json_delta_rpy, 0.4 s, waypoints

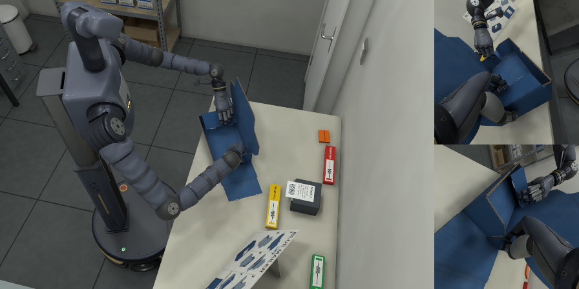R 555 -102 52, 51 7 -86, -13 99 0, 0, tips 15 40 123, 17 51 125, 6 45 63, -10 43 56, -22 42 51. L 498 137 62, 1 -7 -100, -13 99 -7, 58, tips 16 -10 124, 21 -82 125, 4 -83 124, -12 -79 122, -28 -80 109. Base. Camera 303 -999 1437, 9 58 -81, 99 -15 1

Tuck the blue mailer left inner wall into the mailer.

{"right": {"position": {"x": 0.6, "y": -0.9, "z": -11.3}, "rotation": {"roll": -0.5, "pitch": 1.2, "yaw": 0.2}, "thumb": {"thumb_x": 3.0, "thumb_y": 24.0, "thumb_z": -11.0}, "index": {"index_x": 5.0, "index_y": -24.0, "index_z": -13.0}, "middle": {"middle_x": 0.0, "middle_y": 0.0, "middle_z": -0.1}, "ring": {"ring_x": -0.2, "ring_y": 0.3, "ring_z": -0.3}, "little": {"little_x": 0.4, "little_y": 0.0, "little_z": 0.1}}, "left": {"position": {"x": 0.9, "y": 5.2, "z": 10.0}, "rotation": {"roll": -13.4, "pitch": -1.1, "yaw": 0.0}, "grip": 0.40, "thumb": {"thumb_x": -1.0, "thumb_y": -8.0, "thumb_z": 0.0}, "index": {"index_x": 0.0, "index_y": 3.0, "index_z": 0.2}, "middle": {"middle_x": -0.1, "middle_y": 1.5, "middle_z": 0.7}, "ring": {"ring_x": 0.0, "ring_y": 1.3, "ring_z": -1.0}, "little": {"little_x": 0.0, "little_y": 0.1, "little_z": 0.0}}}
